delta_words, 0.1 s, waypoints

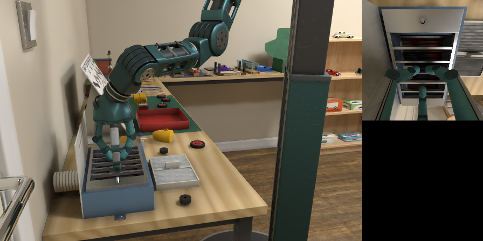R -162 321 716, 0 100 0, 95 0 -30, 38, tips 0 -16 153, 14 8 153, -43 25 152. Base. Camera 401, 0 30 95, 100 0 0

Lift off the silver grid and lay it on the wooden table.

R down 6 tipaway 0 close 1t500500500i500500500m500500500 B499500499
